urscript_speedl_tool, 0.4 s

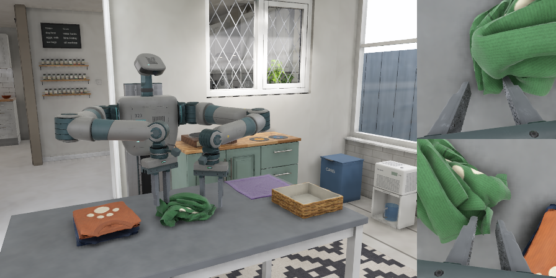R -179 449 1155, 0 100 0, -73 0 -68, 32. L 6 492 1230, 1 100 0, -97 0 23, 56. Base. Camera 517, 0 19 98, 100 1 0

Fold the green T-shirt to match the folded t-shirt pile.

speedl(in_tool([0.000, 0.000, 0.000, 0.00, 0.00, 0.00]), a=5) # right
rq_move(190) # right
speedl(in_tool([0.001, -0.001, 0.021, 0.00, 0.00, 0.00]), a=5) # left
rq_move(144) # left
set_base([0.000, 0.000, 0.000])
